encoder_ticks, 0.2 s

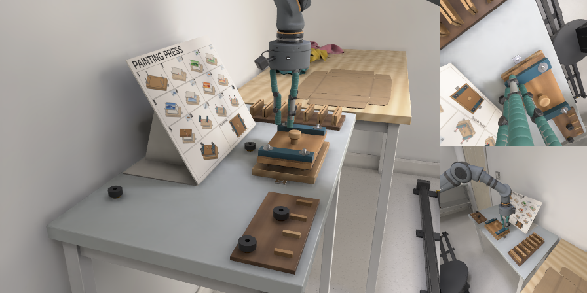R joints 11 22 54 69 -18 66 29, 602 -292 73, 0 0 -100, -99 -16 0, 27. Torso joints 731. Base. Camera 386 721 416, 34 -86 -37, -93 -36 -2
2178,2304,2665,2836,1843,2801,2379,27,731,0,0,2048

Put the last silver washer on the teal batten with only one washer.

2178,2304,2667,2836,1844,2799,2379,42,731,0,0,2048
